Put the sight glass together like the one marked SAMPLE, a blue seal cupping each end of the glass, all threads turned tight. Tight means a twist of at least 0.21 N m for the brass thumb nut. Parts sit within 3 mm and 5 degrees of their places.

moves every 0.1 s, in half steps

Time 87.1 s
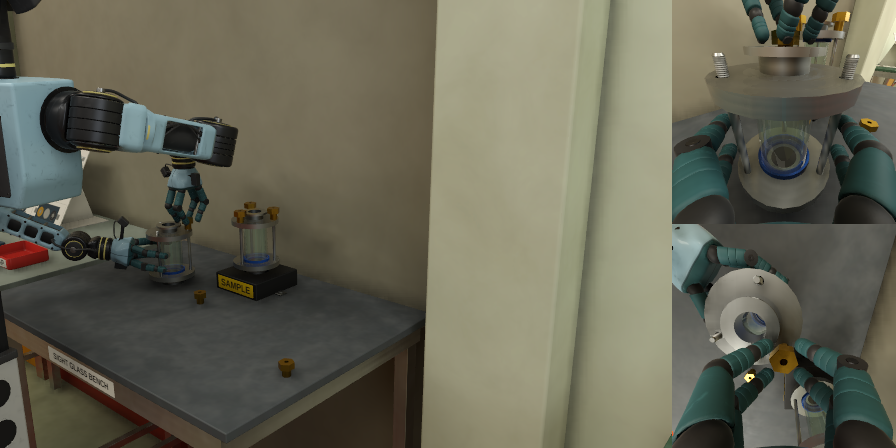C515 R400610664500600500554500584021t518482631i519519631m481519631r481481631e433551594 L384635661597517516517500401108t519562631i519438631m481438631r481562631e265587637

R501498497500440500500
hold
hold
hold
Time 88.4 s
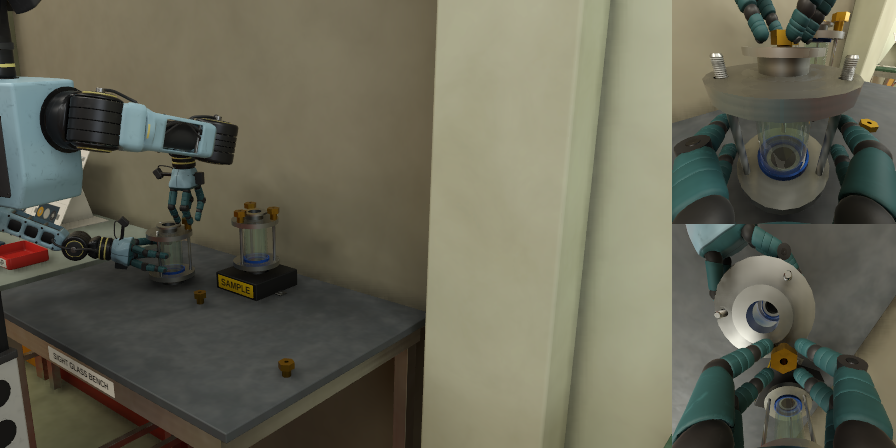C515 R400610664500600500530500595021t518482631i519519631m481519631r481481631e433550594 L384635661597517516517500401108t519562631i519438631m481438631r481562631e266587637

hold
R498500497500502500500t500504500i500496500m500496500r500504500
R499500498500508500500t500504500i500496500m500496500r500504500
R499500498500528500500t500504500i500496500m500496500r500504500e494512501
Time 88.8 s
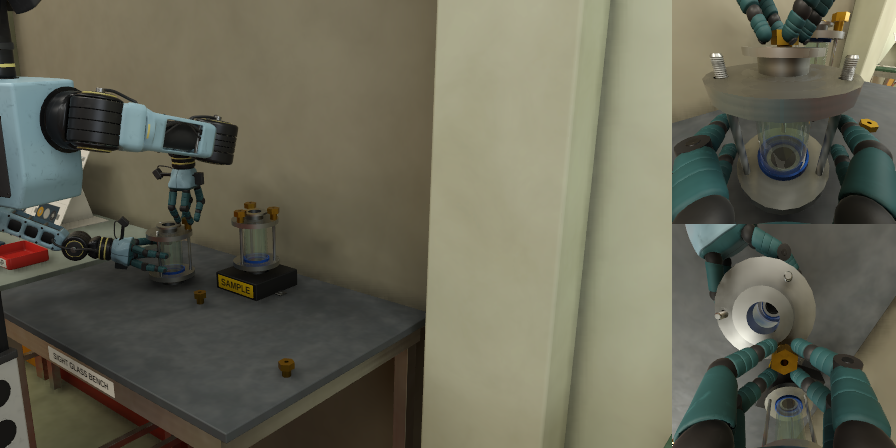C515 R400610664500600500531500595012t518486631i519515631m481514631r481485631e433550595 L384635661597517516517500401108t519562631i519438631m481438631r481562631e266587637

R499500498500554500500t500504500i500496500m500496500r500504500
R499500498500590500500t500501500i500499500m500499500r500502500
R499498498500618500500t500505498i500493497m500492497r500508497
R498500497500638500500t500502499i500497499m500497499r500503499
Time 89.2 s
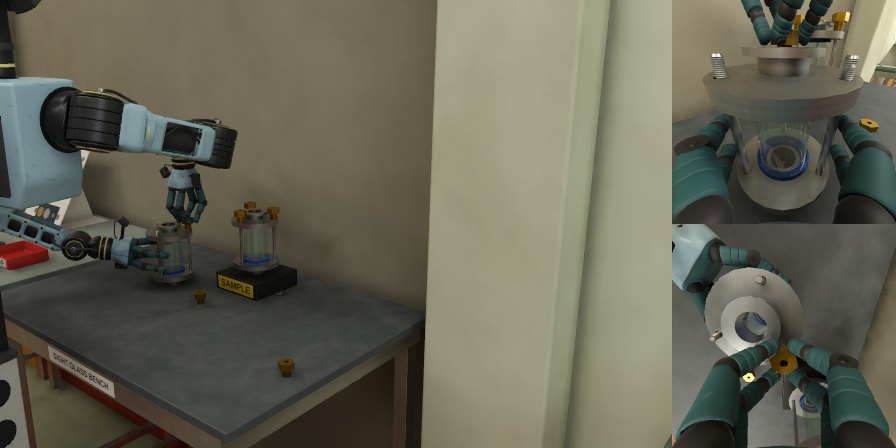C515 R400610664500600500567500575006t518489631i519511630m481511631r481489631e432552595 L384635661597517516517500401108t519562631i519438631m481438631r481562631e266587637

R498498497502646499500t500507497i500490496m500490496r500509496
R501498497502648499500t500510495i500486493m500484492r500514493
R501498497502648499500t500511495i500484492m500482491r500516492
R499498498502650499500i500487494r500513494
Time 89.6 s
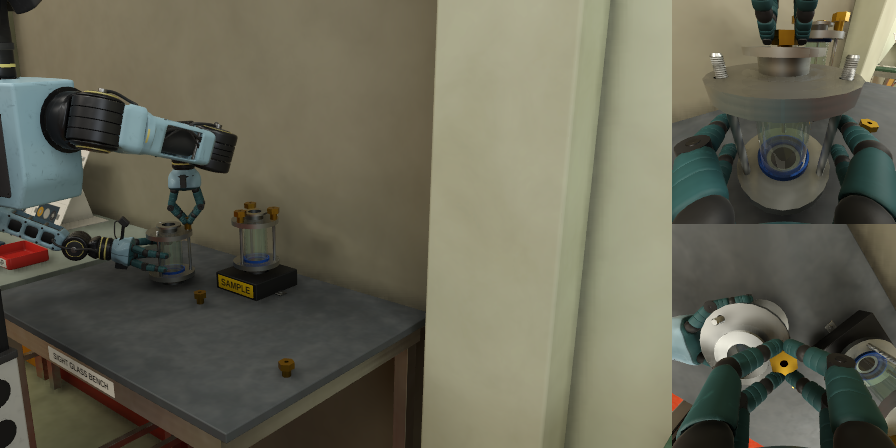C515 R400611664500600500600500503000t519492629i519506629m481508629r481494629e432554594 L384635661597517516516500401108t519562631i519438631m481438631r481562631e266588637

R499496498502650499500
R499496498500650500500
R499496498500650500500e491522496
R499496498500650500500
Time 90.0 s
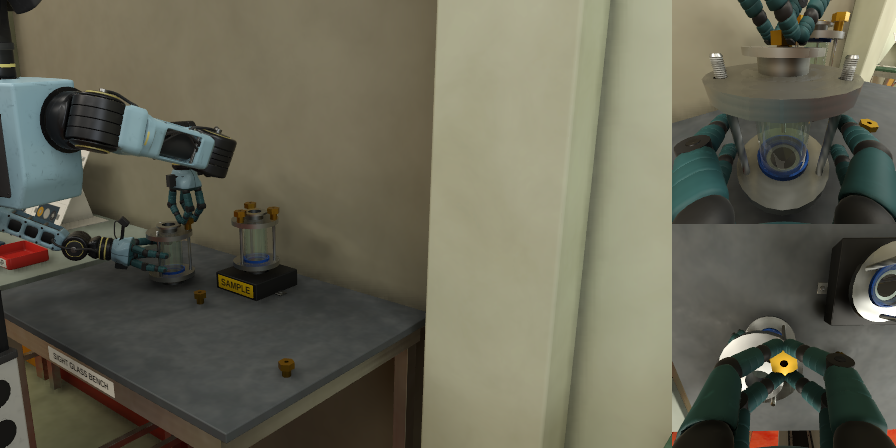C515 R400611664500600500570500429000t519493629i519506629m481508629r481494629e431556594 L384635661597517516516500401108t519562631i519438631m481438631r481562631e266588637

R498496497502650499500
R499496498502648499500
R499496498502648499500
R499496498500648500500
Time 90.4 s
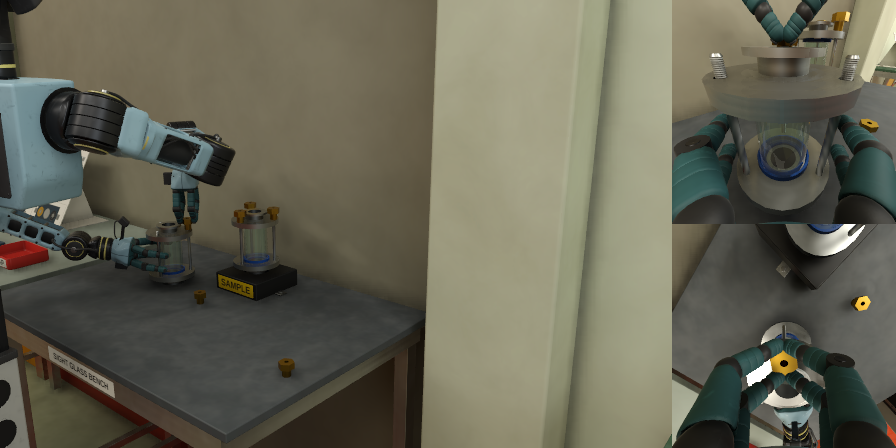C515 R400611664500600500495500400000t519493629i519506629m481507629r481494629e429560593 L384635661597517516516500401108t519562631i519438631m481438631r481562631e265588637

R499496498500650500500
R500496496500650500500
R500496496500650500500e483524499
R499496498500650500500
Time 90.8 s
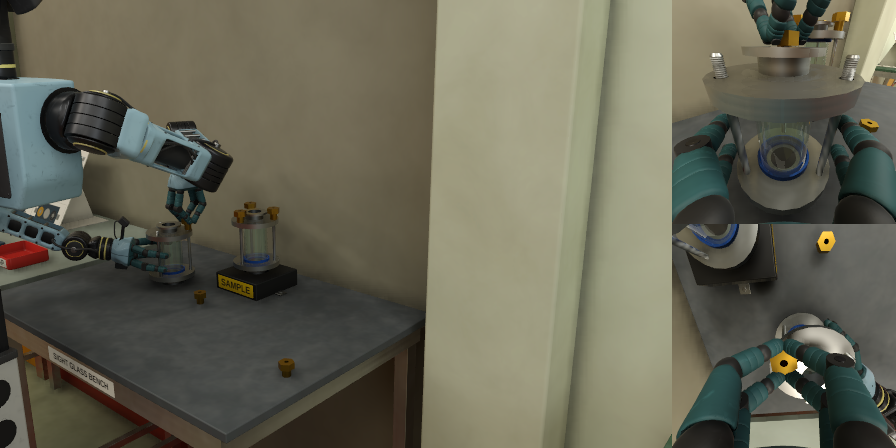C515 R400611664500600500423500436000t519493629i519506629m481507629r481495629e428563593 L384635661597517516517500401108t519562631i519438631m481438631r481562631e265588637

R499496498500650500500
R498496497500650500500
R500496496500648500500
R500496496500648500500
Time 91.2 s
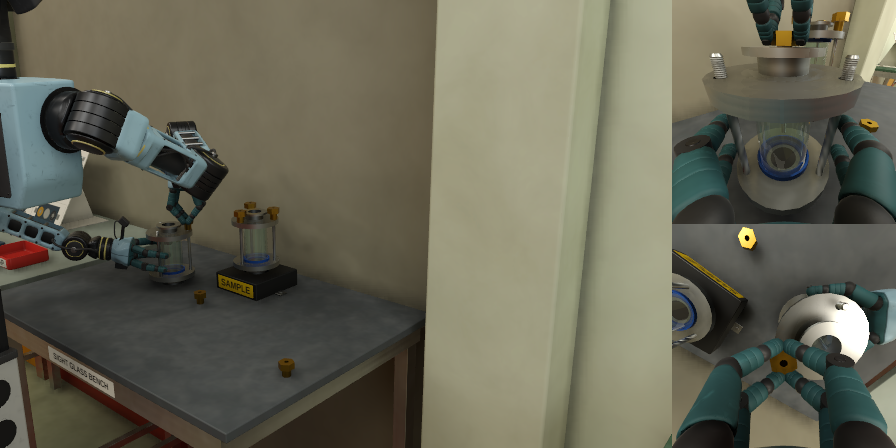C515 R400611664500600500401500514000t519493629i519506629m481507629r481495629e425567592 L384635661597517516517500401108t519562631i519438631m481438631r481562631e266588637

R500496496500642500500
R500496496502604499500
hold
R498496497500524500500
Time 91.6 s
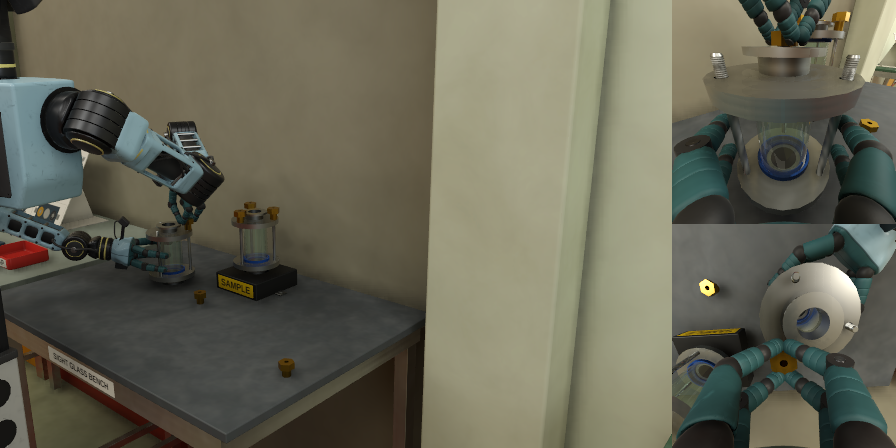C515 R400611664500600500428500570000t519493629i519506629m481507629r481495629e423570592 L384635661597517516517500401108t519562631i519438631m481438631r481562631e266588637

hold
R499496498500502500500
hold
hold
hold
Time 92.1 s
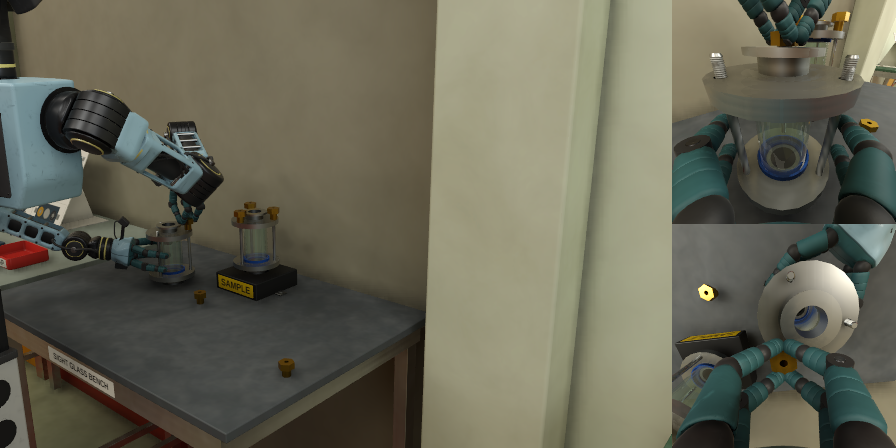C515 R400611664500600500430500572000t519493629i519506629m481507629r481494629e422570592 L384635661597517516517500401108t519562631i519438631m481438631r481562631e266588637

R498494497
R498492497
R496492498
hold
L498498497
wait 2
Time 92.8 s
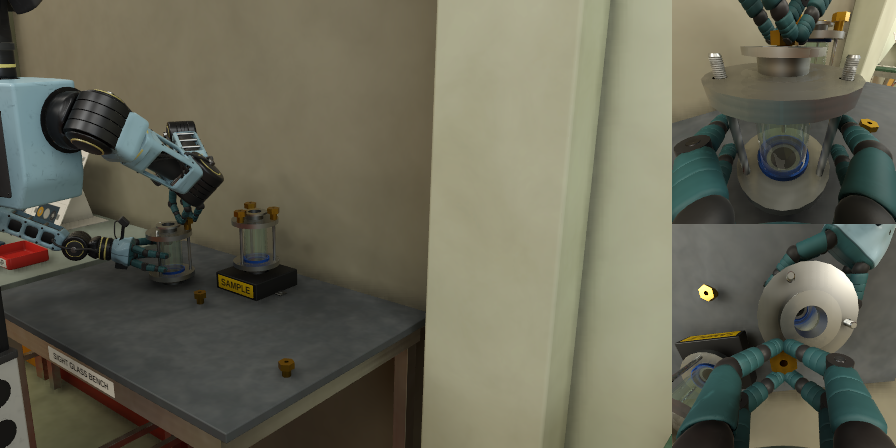C515 R400610664500600500430500572000t519493629i519506629m481507629r481494629e422570592 L384635661597517516517500401108t519562631i519438631m481438631r481562631e265588637

Rt499507497i501490495m501489494r501508496 Lt500494500i500505500m500505500r500495500
R501492497500498500500t500503499i500497499m500496499r500503499 L499498498t500488500i500511500m500511500r500489500
Rt500499500i500501500m500501500r500499500 Lt500489500i500511500m500511500r500489500
R499492498500492500500t500497500i500503500m500503500r500497500 Lt500490500i500511500m500510500r500489500
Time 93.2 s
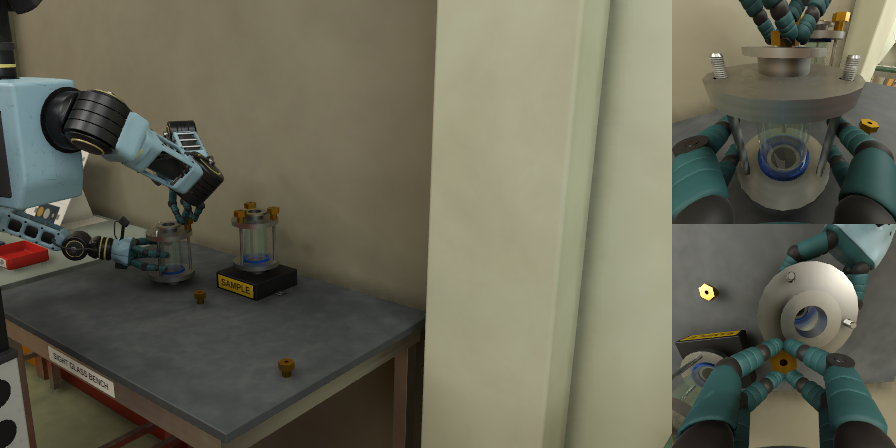C515 R400610664500600500430500571000t519491630i519508630m481508630r481492630e422570592 L384635661597517516516500401089t519552631i519446631m481447632r481553631e265588637

R499492498500472500500t500495500i500505500m500505500r500496500 Lt500498501i500504501m500503501r500497501
R498496497500446500500t499489500i500512500m500511500r500489500e504494502 Lt500490501i500516502m500515502r500486502
R498498497500410500500t499488501i500514501m500511501r500487501 Lt500482501i500528501m500528501r500473501
R500500496500382500500t499493501i500509501m500508501 Lt500479500i500532499m500531499r500470499
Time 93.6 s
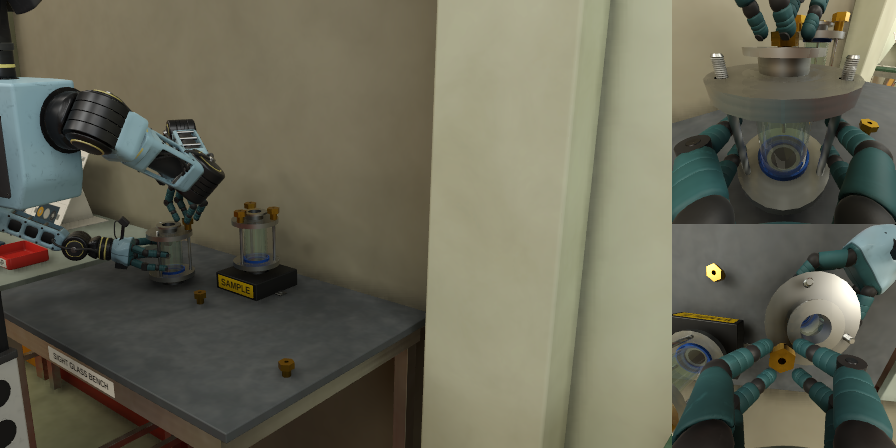C515 R399610664500600500411500545023t519480630i519519630m481518630r481482630e423569593 L384635661597517516517500401085t519550631i519449632m481449632r481550632e266588637

R501500497500362500500t500498501r500495501 Li500531499
R501498497500354500500i500500501r500499501 Lm500530499r500471499
R499500498500352500500
R501498497500350500500r500501500
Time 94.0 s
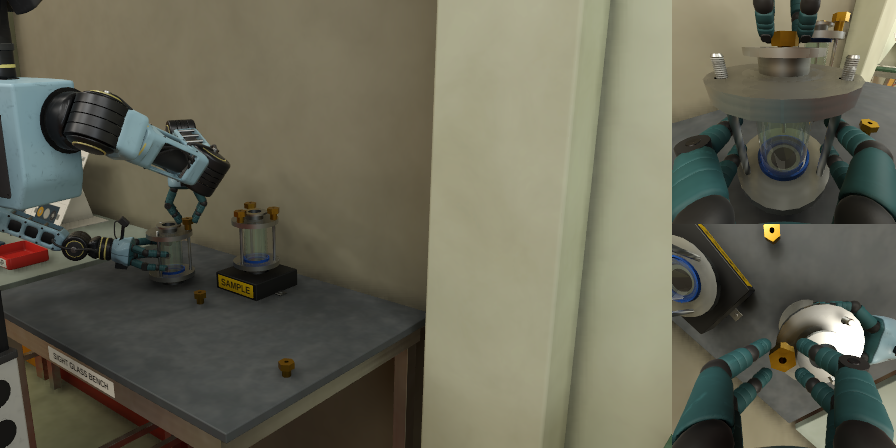C515 R400610664500600500406500467025t519479631i519521631m481520631r481479631e426565593 L384635661597517516517500401085t519550631i519449632m481449632r481550632e266588637

R501498497500350500500
R500498496500350500500
R499498498500350500500e507482503
R501498497500350500500
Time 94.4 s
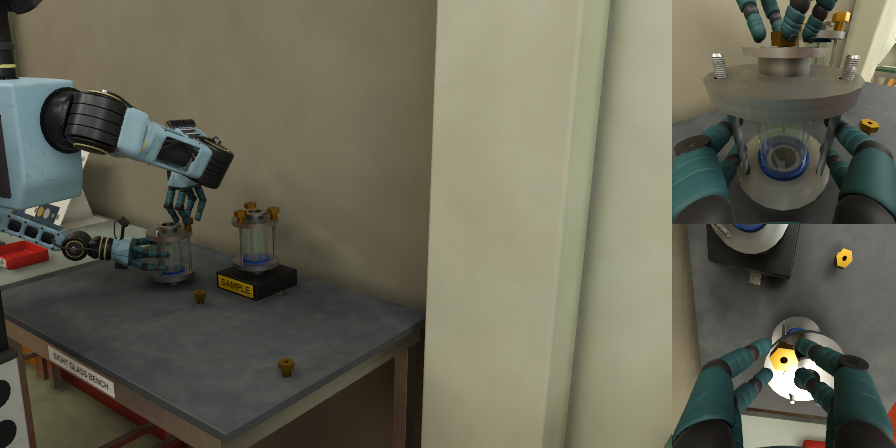C515 R400610664500600500461500408025t519479631i519520631m481520631r481479631e429561593 L384635661597517516517500401085t519550631i519449632m481449632r481550632e266588637

R499498498500350500500
R498498497500350500500
R498498497500350500500
R499498498500350500500
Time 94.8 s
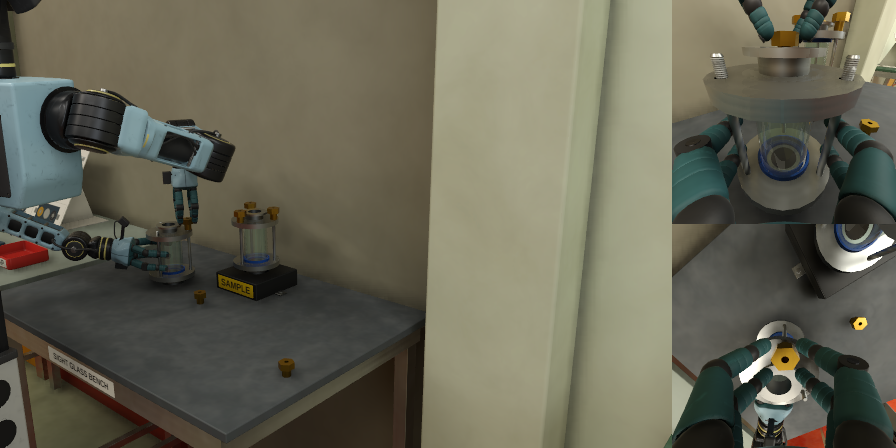C515 R400610664500600500542500409025t519479631i519520631m481520631r481479631e430558594 L384635661597517516517500401085t519550631i519449632m481449632r481550632e266587637

R501498497500350500500
R501500497500350500500
R501498497500350500500
R501498497500350500500
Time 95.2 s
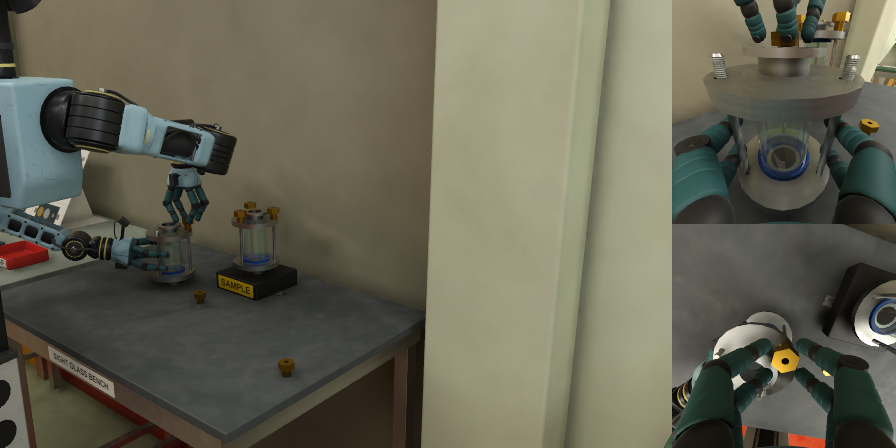C515 R400610664501600500595499470025t519479631i519520631m481520631r481479631e431554594 L384635661597517516517500401085t519550631i519449632m481449632r481550632e266587637

R499498498500350500500e503492501
R499498498500350500500
R498500497500350500500
R499498498500350500500
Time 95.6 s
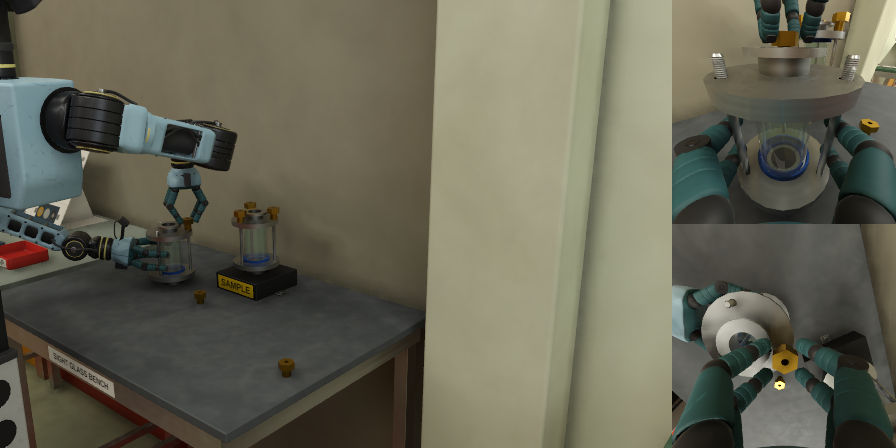C515 R400610664501600500587499550025t519479631i519520631m481520631r481479631e432553594 L384635661597517516517500401085t519550631i519449632m481449632r481550632e266588637

R501498497500350500500
R501498497500358500500
R501500497498396501500
hold
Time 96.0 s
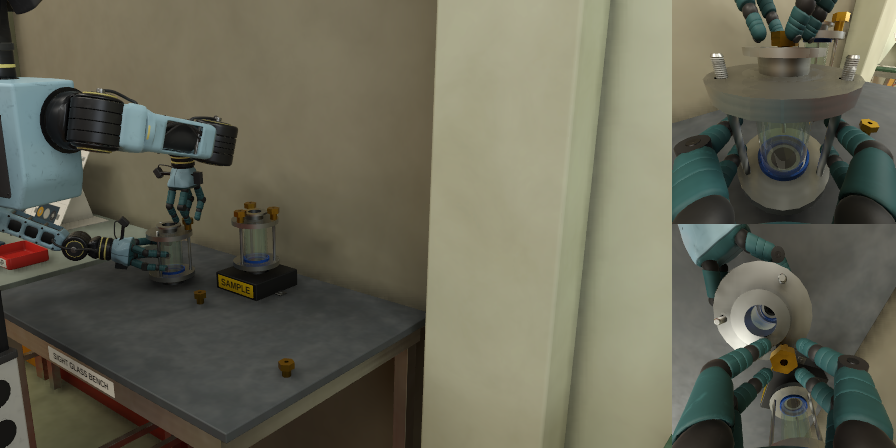C515 R400610664500600500533500594025t519479631i519520631m481520631r481479631e433551595 L384635661597517516517500401085t519550631i519449632m481449632r481550632e266588637

R499498498500476500500
hold
R498498497500498500500
hold
hold
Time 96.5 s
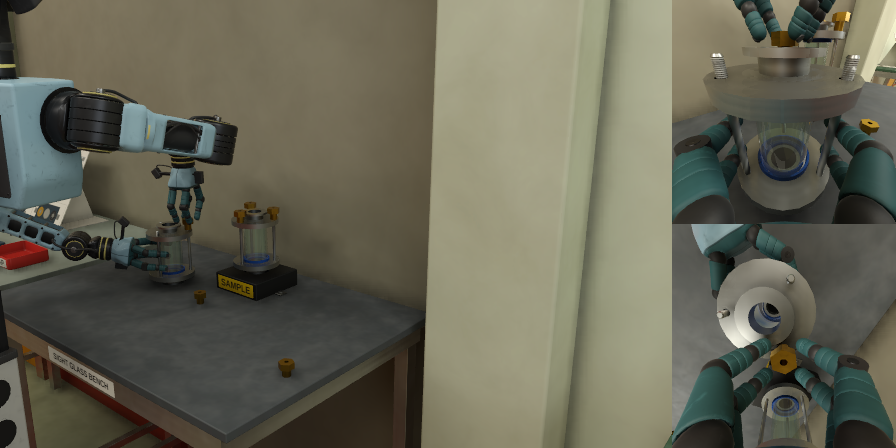C515 R400610664500600500527500596025t519479631i519520631m481520631r481479631e433550595 L384635661597517516517500401085t519550631i519449632m481449632r481550632e266588637

R501500497t500505500i500495500m500496500r500505500
hold
Rt500505500i500495500m500496500r500505500
R501500497500502500500t500505500i500495500m500496500r500505500
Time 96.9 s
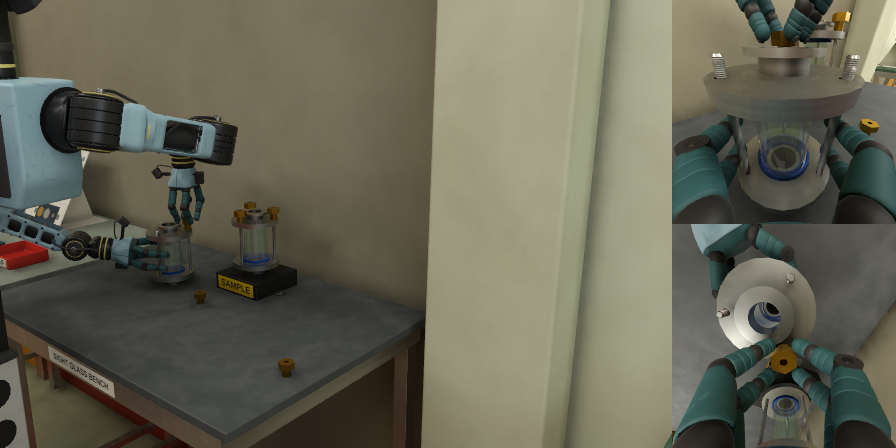C515 R400610664500600500527500596015t519485631i519516631m481516631r481484631e433550595 L384635661597517516517500401085t519550631i519449632m481449632r481550632e266588637

Rt500505500i500495500m500496500r500505500
R500500496500508500500t500505500i500495500m500496500r500505500
R500500496500528500500i500496500m500496500r500504500
R501498497500554500500i500498500m500499500r500502500
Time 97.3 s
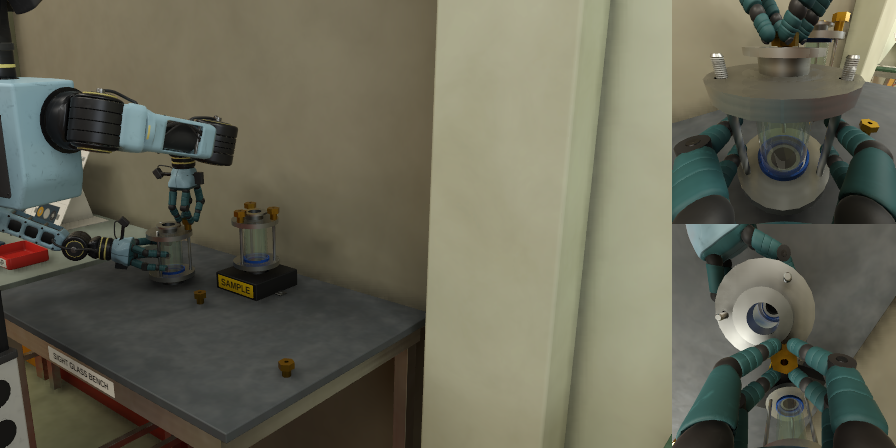C515 R400610664500600500535500594005t519490631i519511631m481512631r481489631e433550595 L384635661597517516517500401085t519550631i519449632m481449632r481550632e266588637

R501498497500590500500t500505498i500493497m500494498r500507497
R499498498502618499500t500508497i500488495m500489496r500512495
R499498498502638499500t500509496i500487494m500488495r500512494
R499498498502646499500t500508496m500489495r500510496
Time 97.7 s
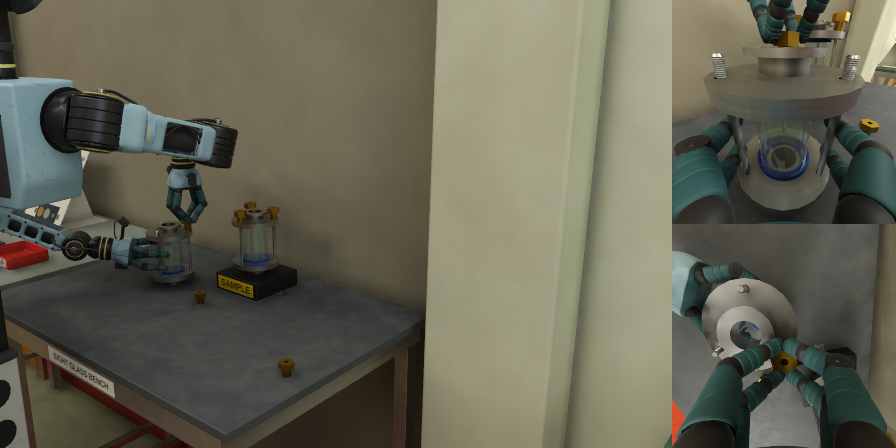C515 R400610664500600500584500555000t519492630i519507630m481509630r481493629e432552594 L384635661597517516517500401085t519550631i519449632m481449632r481550632e266588637

R499498498500650500500t500507497i500491496m500490496r500508497e492520498
R499498498500650500500t500506498i500493497m500493497r500506498
R501498497500650500500t499505498i500494497r500505498
R500498496502650499500t499504498i500495498m500494498r500504498
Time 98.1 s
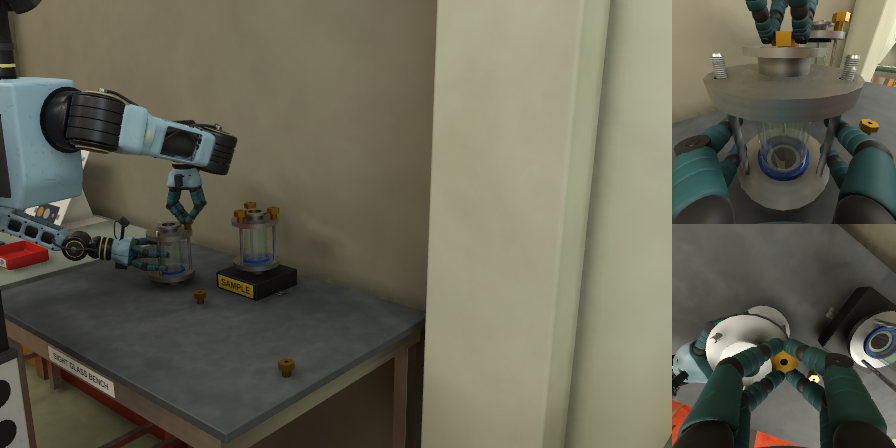C515 R400610664500600500597500475000t519492630i519507630m481509630r481493630e431555594 L384635661597517516517500401085t519550631i519449632m481449632r481550632e266588637

R499498498502650499500t499503499i500496499m500496499r500502499
R498498497500650500500t500503499i500498499m500497499r500501499
R498498497500650500500t500502499m500498499r500501500
R498498497500650500500i500499499m500498499
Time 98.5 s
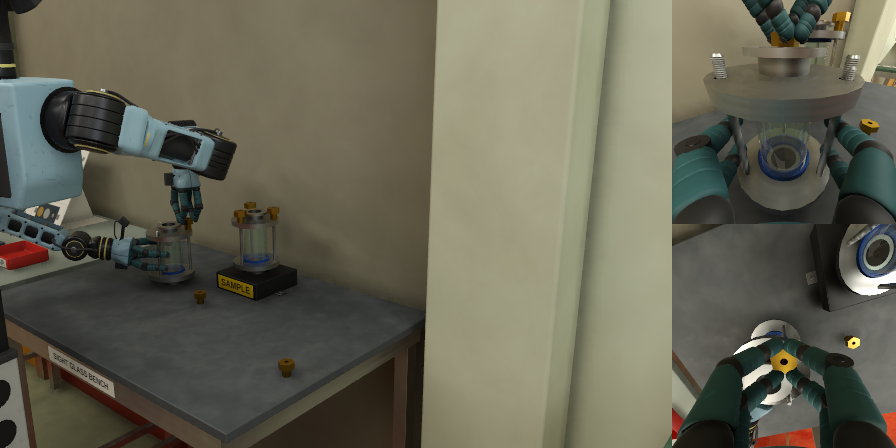C515 R400610664500600500547500412000t519492631i519507630m481509630r481492630e431557594 L384635661597517516517500401085t519550631i519449632m481449632r481550632e266588637

R499498498500650500500t499501500i500499500m500499500r500500501
R499498498500650500500m500499499e486524499
R499498498500652500500t499503499i500498499m500498499r500501499
R498498497500652500500t500502499i500498499
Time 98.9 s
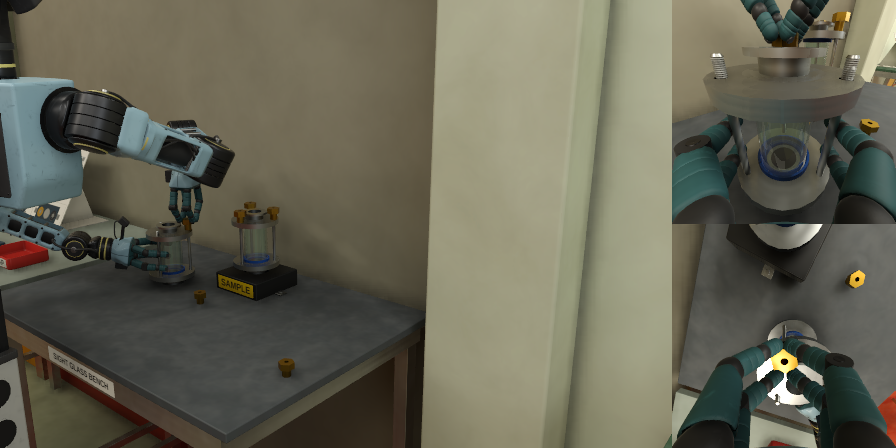C515 R400610664500600500466500406000t519492631i519508630m481510631r481492630e429560593 L384635661597517516517500401085t519550631i519449632m481449632r481550632e266588637

R498498497500650500500i500499500m500498499r500499500
R498498497500650500500t500501500i501500500m500499500
R498498497500650500500
R499498498500650500500
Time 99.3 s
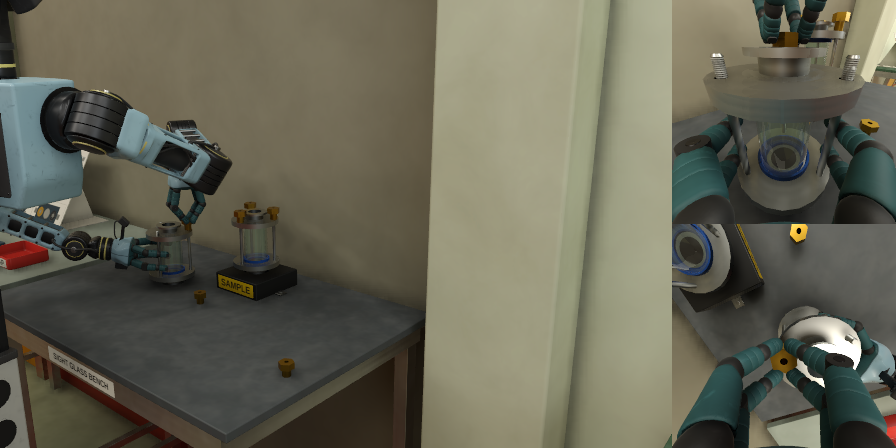C515 R400610664500600500408500462000t519491631i519508631m481510631r481491630e427564593 L384635661597517516517500401085t519550631i519449632m481449632r481550632e266588637

R499498498500650500500i500501500m501500500r500499500
R499498498500650500500t499501499e477526500
R499498498500650500500
R499498498500644500500
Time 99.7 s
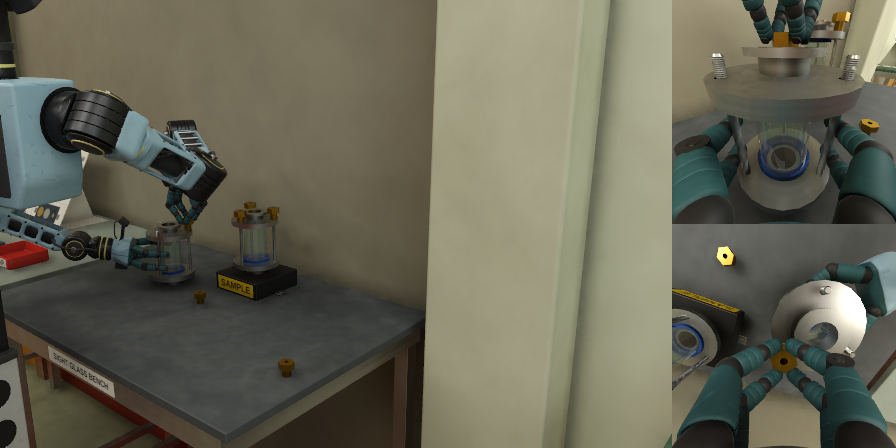C515 R400610664500600500409500542002t519491631i519509631m481511631r481491630e424568592 L384635661597517516517500401084t519550631i519449632m481449632r481550632e266588637

R499498498500604500500
R501498497500560500500t500503499i500497499m500497499r500503499
Rt500504498i500495498m500495498r500505498
Rt500505498
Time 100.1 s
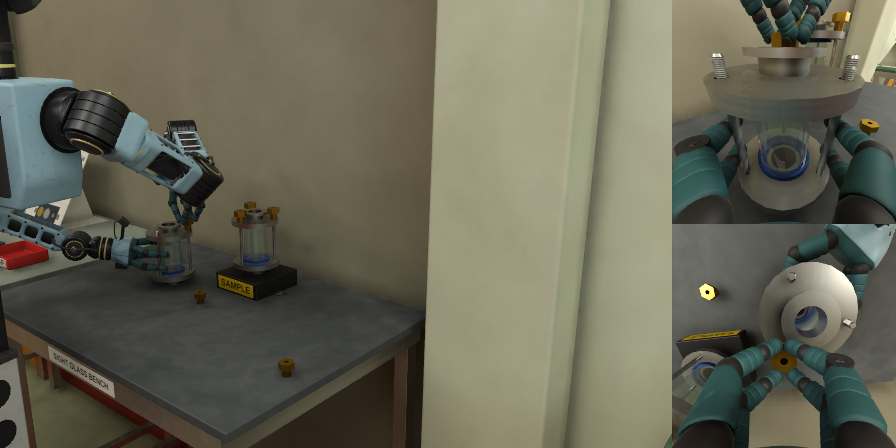C515 R400610664500600500430500571000t519491631i519508630m481510631r481492630e422570592 L384635661597517516517500401084t519550631i519449632m481449632r481550632e266588637

Rt500504499
Rr500503499
Rt500502499i500498499m500498499r500501499
Rt500500499i500499500m500501500r500500501
R499496498500498500500t500497500i500502500m500502500r500498500
R499496498500496500500t500495500i500504500m500504500r500496500
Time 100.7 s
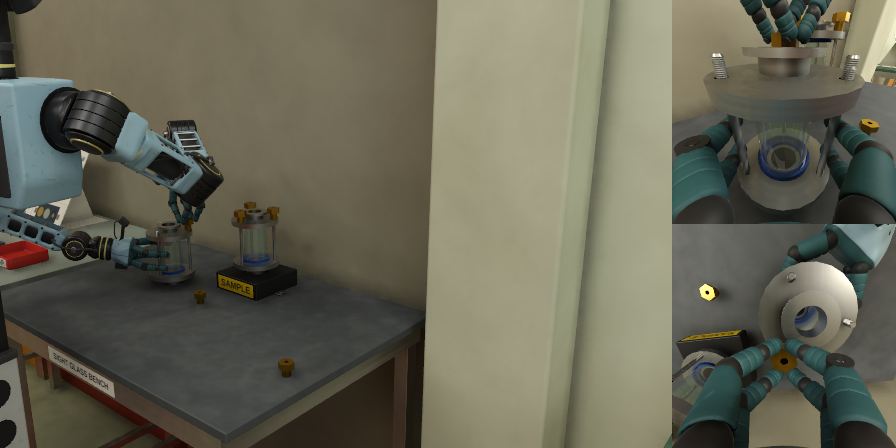C515 R400610664500600500430500571002t519491631i519509631m481511631r481491631e422570592 L384635661597517516517500401084t519550631i519449632m481449632r481550632e266588637

R499496498500482500500t500491500i500509500m500508500r500491500
R499498498500460500500t499492500i500511500r500490500
R501498497500428500500m500505500
R500500496500396500500i500503500r500497500
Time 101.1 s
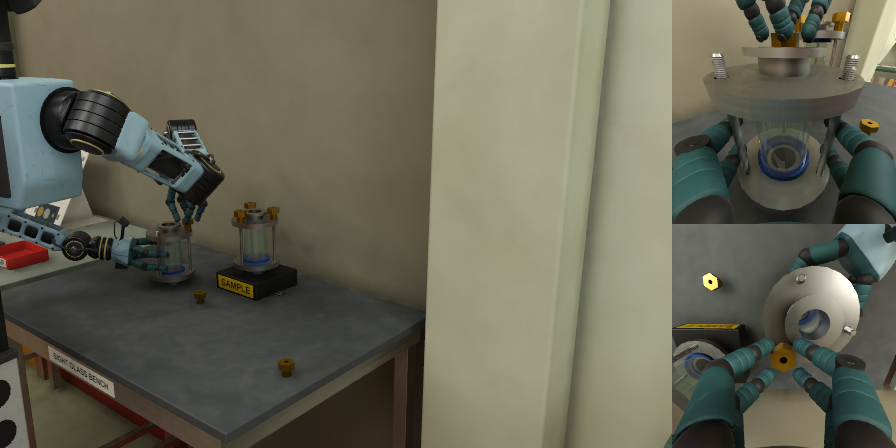C515 R400609664500600500418500557021t519482631i519518631m481518631r481482631e423569592 L384635661597517516517500401084t519550631i519449632m481449632r481550632e266588637

R500500496500372500500
R498498497500358500500
R499498498500352500500
R501498497500350500500
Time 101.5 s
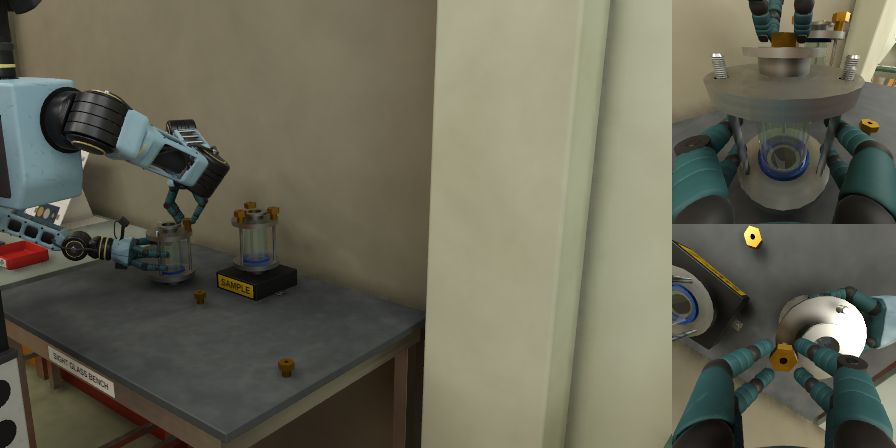C515 R400610664500600500401500487022t518481631i519519631m481519631r481481630e426565593 L384635661597517516517500401084t519550631i519449632m481449632r481550632e266588637

R501498497500350500500e512480505
R501498497500350500500
R499498498500350500500
R499498498500350500500
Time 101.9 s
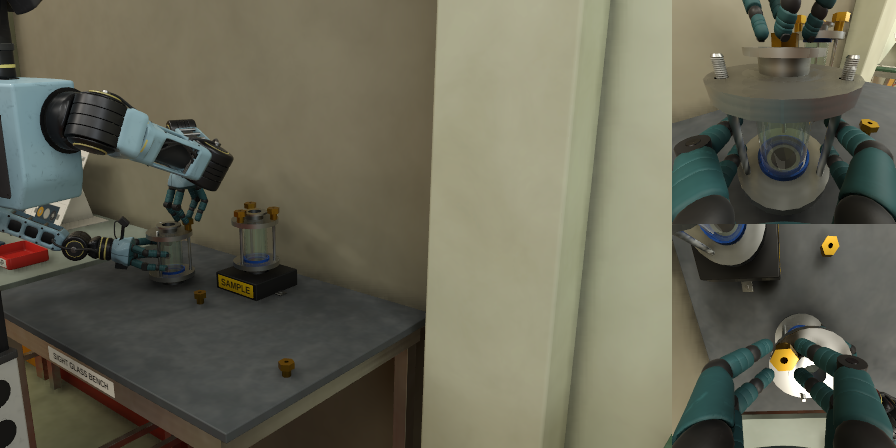C515 R400610664500600500443500418022t518481631i519519631m481519631r481481630e429562593 L384635661597517516517500401084t519550631i519449632m481449632r481550632e266588637

R499498498500350500500
R500498496500350500500 Lt500480500r500473499
R500498496500350500500
R500498496500350500500
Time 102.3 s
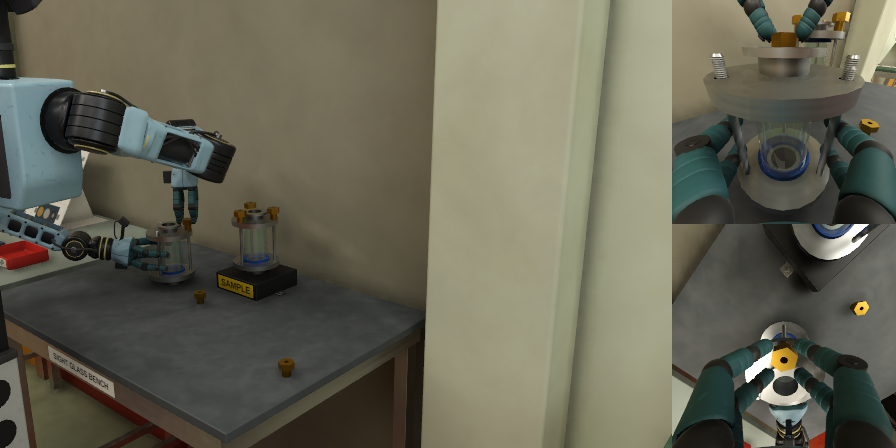C515 R400610664500600500522500402022t518481631i519519631m481519631r481481630e430558594 L384635661597517516517500401084t519550631i519449632m481449632r481550632e266588637

R501498497500350500500
R499500498500350500500
R499498498500350500500e502488503
R499498498500350500500
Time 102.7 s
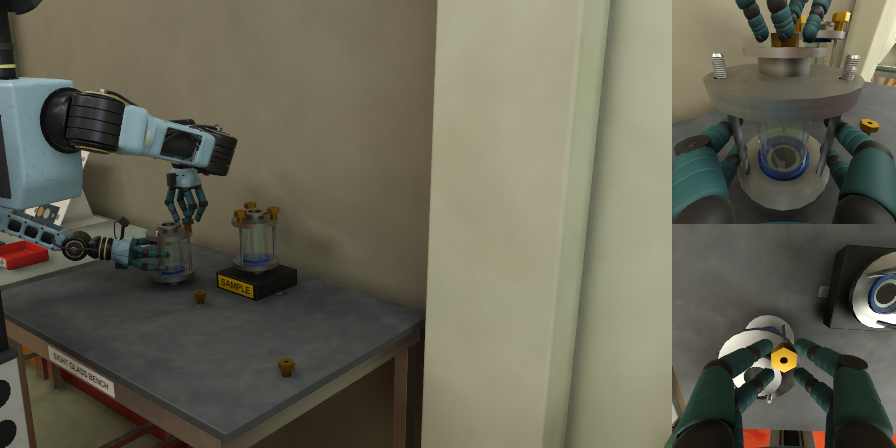C515 R400610664501600500587499451022t518481631i519519631m481519631r481481630e432555594 L384635661597517516517500401084t519550631i519449632m481449632r481550632e266588637

R499498498500350500500
R499498498500350500500
R501500497500350500500
R501500497500350500500
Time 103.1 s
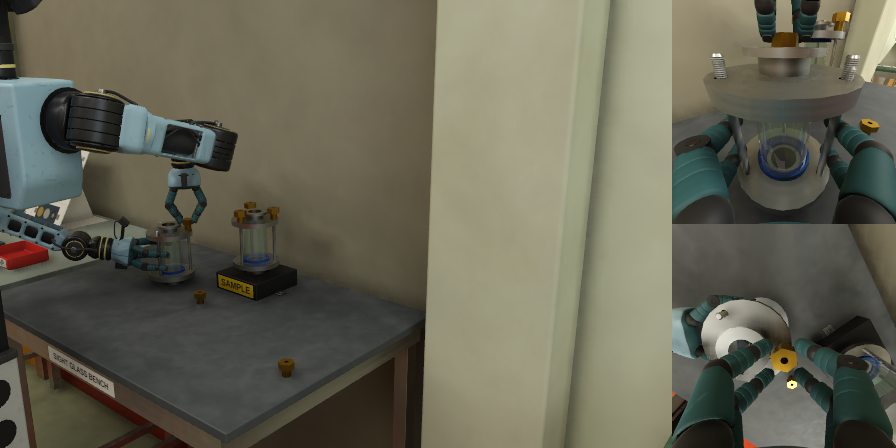C515 R400610664501600500595499531022t518481631i519519631m481519631r481481630e432553594 L384635661597517516517500401084t519550631i519449632m481449632r481550632e266588637

R501498497500350500500
R501498497498350501500
R499498498498374501500
R499498498500418500500
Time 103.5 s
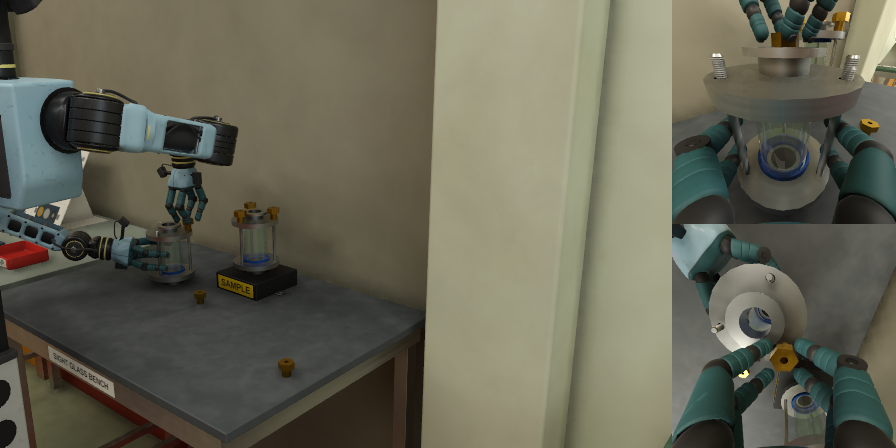C515 R400610664500600500543500590022t518481631i519519631m481519631r481481630e433550595 L384635661597517516517500401084t519550631i519449632m481449632r481550632e266588637

hold
hold
hold
hold
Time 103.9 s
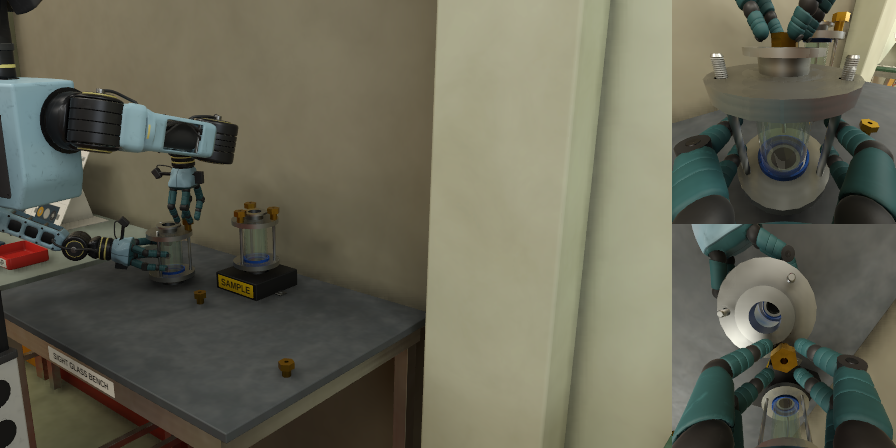C515 R400609664500600500527500596022t518481631i519519631m481519631r481481630e433550595 L384635661597517516517500401084t519550631i519449632m481449632r481550632e266588637

R501500497t500504500i500496500m500496500r500504500
hold
R501500497500502500500t500504500i500496500
R499500498500508500500t500504500i500496500m500496500r500504500
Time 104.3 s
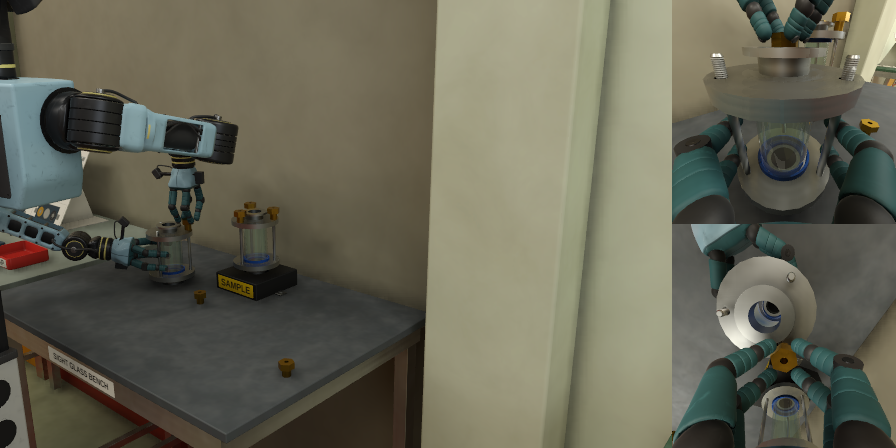C515 R400610664500600500527500596014t518485631i519515631m481515631r481485630e433550595 L384635661597517516517500401084t519550631i519449632m481449632r481550632e266588637

R499500498500528500500t500504500i500496500m500496500
R499500498500554500500t500504500i500496500m500496500r500504500
R499500498500590500500t500503500i500497500m500496500r500504500
R501500497500620500500t500502499i500497499m500498499r500502499e495516499
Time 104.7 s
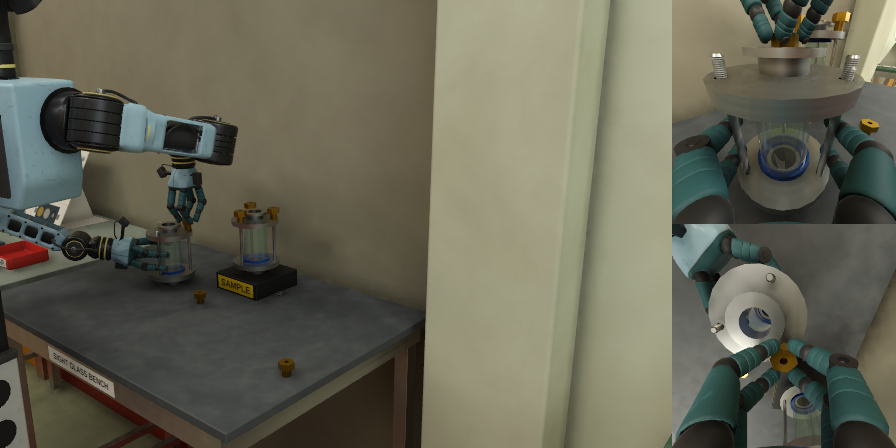C515 R400610664500600500557500582007t518488631i519511631m481511631r481488631e433550595 L384635661597517516517500401084t519549631i519449632m481449632r481550632e266588637

R499500498500638500500t500506497i500491496m500491496r500509496
R499500498500646500500t500511495i500484492m500484492r500515493
R498498497502648499500t500511495i500484492m500484492r500516492
R498498497502650499500t500510495i500488494m500485493r500513494
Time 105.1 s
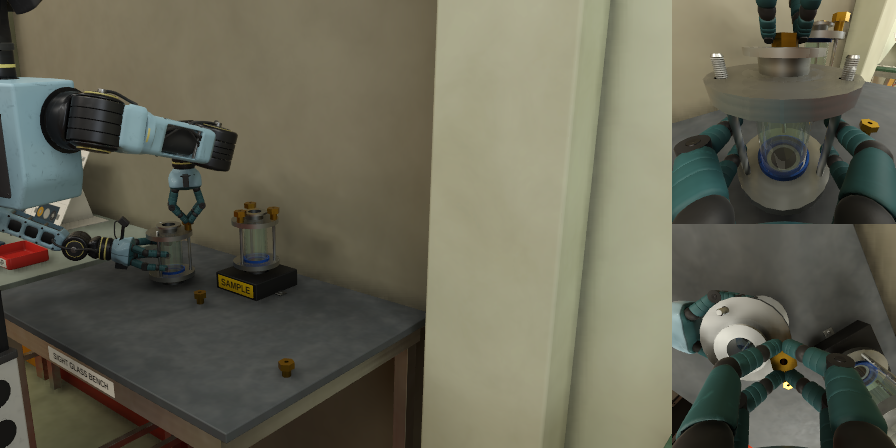C515 R400610664500600500599500517000t519492629i519505628m481508629r481494628e432553594 L384635661597517516517500401084t519550631i519449632m481449632r481550632e266588637

R499496498502650499500t500510496i500489495r500511495
R499496498500650500500
R499496498500650500500m500485493
R499498498500650500500i500488495e490522499
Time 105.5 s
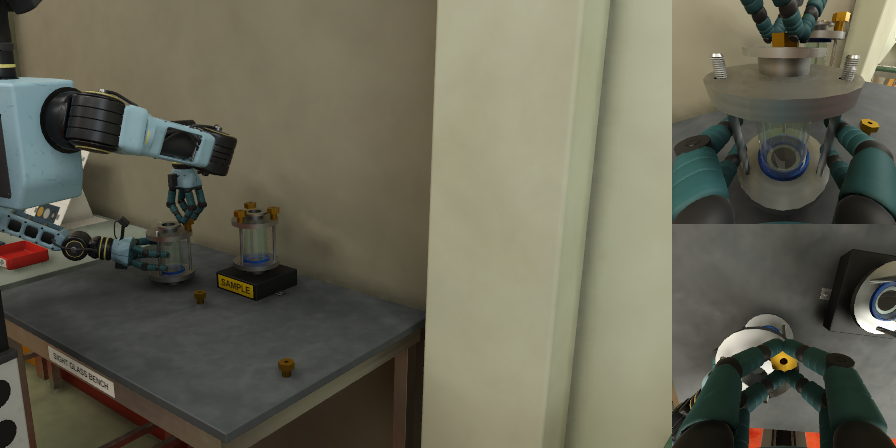C515 R400610664500600500579500439000t519493629i519505628m481507629r481494628e431555594 L384635661597517516517500401084t519549631i519449632m481449632r481550632e266588637

R499498498502650499500
R499498498502650499500
R499498498500652500500i500491496m500486493r500508497
R499500498500652500500t499507497i500493497m500488494r500505498
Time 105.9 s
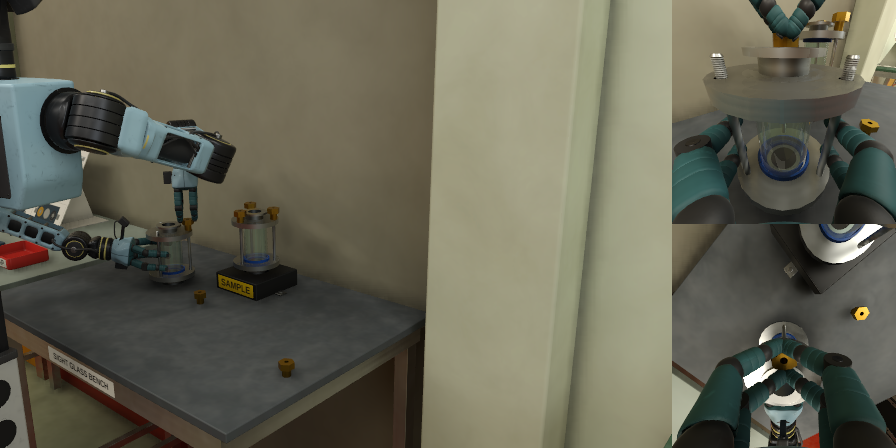C515 R400610664500600500508500400000t519495629i519503628m481506629r481497628e430558593 L384635661597517516517500401084t519549631i519449632m481449632r481550632e266588637

R499500498500650500500t499505498i500495498m500489495r500503499
R499502498500650500500i500494497m500493497r500505498
R499504498500650500500t500502500i500495498m500495498r500504499
R499504498500650500500t500501500i500497499m500497499r500502499e481526500
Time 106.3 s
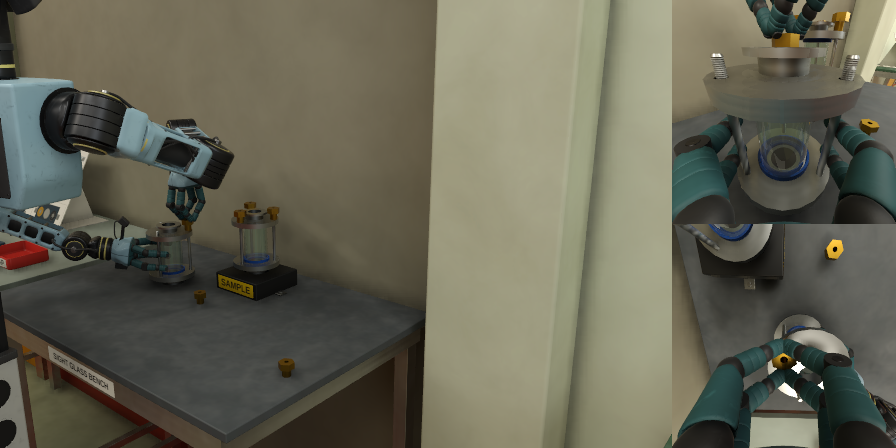C515 R400609664500600500431500427000t519495629i519504629m481506629r481495629e429561593 L384635661597517516517500401084t519549631i519449632m481449632r481550632e266588637

R499504498500650500500t499500500i500499500m500497499r500501500
R501504497500650500500t499499500i500500501m500498500r500500501
R501504497500650500500i500501500m500499500r500499500
R499504498500650500500t500499500i500501500m500499500r500499500
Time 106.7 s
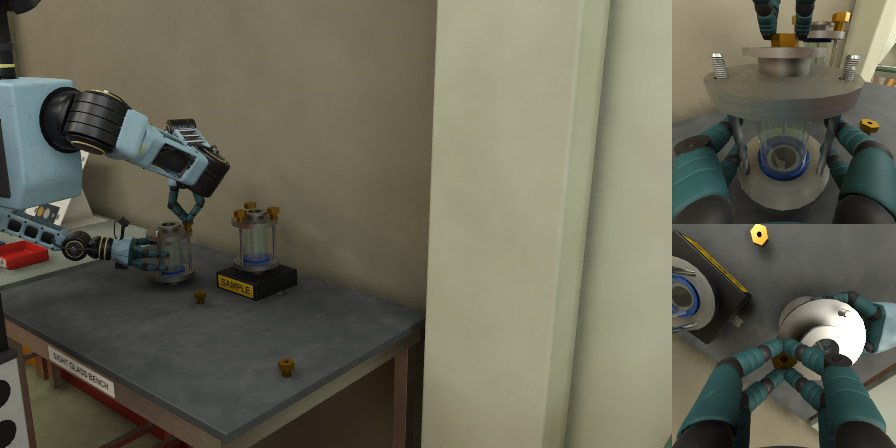C515 R400609664500600500400500501000t519492630i519506630m481507630r481493630e426565593 L384635661597517516517500401084t519549631i519449632m481449632r481550632e266588637

R499504498500650500500t500501500i500501500r500499500
R501504497500644500500t500502500i500499500m500497499r500502500
R501504497500606500500t500505499i500495498m500494498r500505498
hold
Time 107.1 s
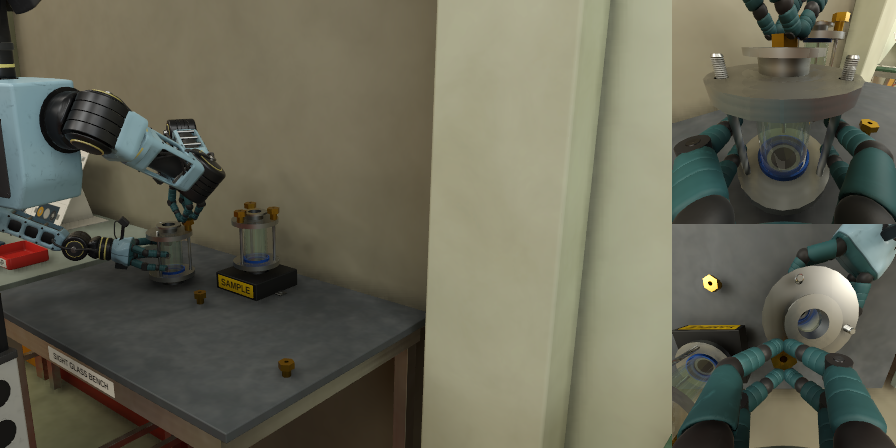C515 R400609664500600500426500567000t519493630i519506630m481506630r481493630e424568592 L384635661597517516517500401084t519549631i519449632m481449632r481550632e266588637

Rm500495498
Rt500502499i500497499m500497499r500502499
Rt500501500i500499500m500499500r500501500
Rr500500501
R501500497500500500500t499500500i500499500m500499500
Ri500499500
